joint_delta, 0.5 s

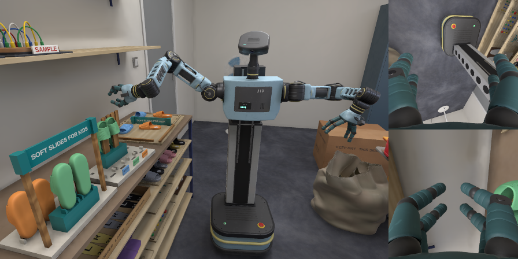R joints 1 129 -18 100 -122 100 113, 315 -689 340, -33 -91 -26, 9 24 -97, 20, tips 19 -18 131, 19 18 131, -19 18 131, -19 -18 131. L joints 102 118 -93 123 -67 105 -78, 243 415 137, -14 -37 -92, 7 -93 36, 112, tips 19 66 131, 19 -66 131, -19 -66 131, -19 66 131. Torso joints 654. Base. Camera 1370 -209 594, -93 -8 -37, -8 100 -2

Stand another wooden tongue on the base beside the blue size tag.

R500501502502501502501501i500500500m500500500r500500500 L499499499497499500497500 B459419349
